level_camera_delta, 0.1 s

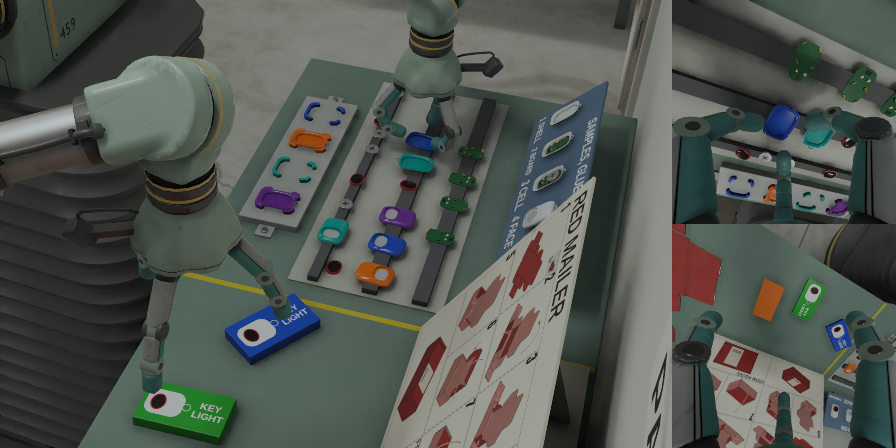R -119 726 687, 0 100 0, 36 0 93, 142, tips 0 -82 147, 71 41 147, -71 41 147. L 143 927 1242, 0 100 0, 55 0 -84, 49, tips 0 32 133, 28 -16 133, -28 -16 133. Camera 946, 1 66 75, 100 -2 0

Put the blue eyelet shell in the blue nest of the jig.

R500500500500500500500 L500503499500498500501t500500500i500500500m500500500
